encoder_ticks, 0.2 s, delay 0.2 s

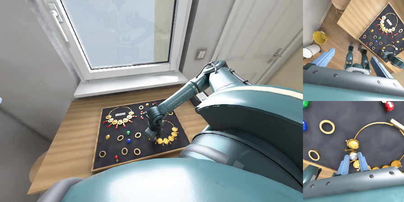R joints 77 60 -120 125 -123 62 63, 297 -243 840, 1 0 -100, 21 -98 0, 27. L joints 136 37 -104 100 -52 98 -119, 389 150 1276, 0 0 -100, 0 -100 0, 110. Torso joints 471. Base. Head -39 44. Camera 93 -52 1403, 56 -46 -69, -63 -77 0
2927,2729,679,3472,653,2751,2770,27,3594,2473,864,3191,1454,3167,699,110,471,0,0,2048,1600,2548

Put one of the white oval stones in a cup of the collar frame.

2922,2726,678,3467,649,2748,2772,42,3594,2473,864,3190,1454,3167,699,110,471,0,0,2048,1601,2548
